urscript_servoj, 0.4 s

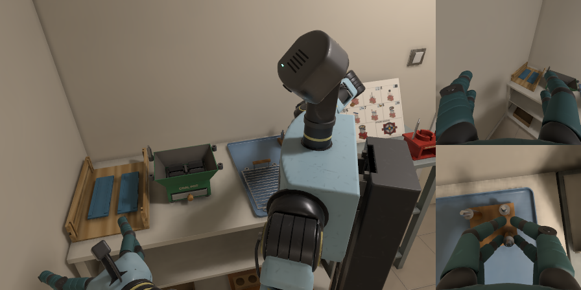R joints 75 116 -119 77 -86 28 -58, 148 -774 63, 17 -38 -91, -92 -40 0, 4, tips 19 -10 129, 19 10 129, -19 16 131, -19 -15 131. L joints -1 42 68 132 -80 89 -97, 367 392 490, 88 -43 -21, -43 -90 6, 112, tips 19 66 131, 19 -66 131, -19 -66 131, -19 66 131. Torso joints 799. Base. Camera 52 622 897, 30 -79 -54, -95 -32 -6
servoj([1.3019, 2.0324, -2.0843, 1.3525, -1.5088, 0.4814, -1.0200]) # right
rq_move(245) # right
set_thumb([0.019, -0.010, 0.129]) # right
set_index([0.019, 0.010, 0.129]) # right
set_middle([-0.019, 0.016, 0.131]) # right
set_ring([-0.019, -0.015, 0.131]) # right
servoj([-0.0127, 0.7304, 1.1905, 2.2972, -1.4017, 1.5493, -1.7004]) # left
rq_move(0) # left
set_thumb([0.019, 0.066, 0.131]) # left
set_index([0.019, -0.066, 0.131]) # left
set_middle([-0.019, -0.066, 0.131]) # left
set_ring([-0.019, 0.066, 0.131]) # left
set_torso([0.799])
set_base([0.000, 0.000, 0.0000])

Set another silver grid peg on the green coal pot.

servoj([1.2890, 2.0818, -2.0059, 1.3988, -1.5430, 0.5434, -1.0150]) # right
rq_move(249) # right
set_thumb([0.019, -0.009, 0.129]) # right
set_index([0.019, 0.009, 0.129]) # right
set_middle([-0.019, 0.010, 0.128]) # right
set_ring([-0.019, -0.009, 0.129]) # right
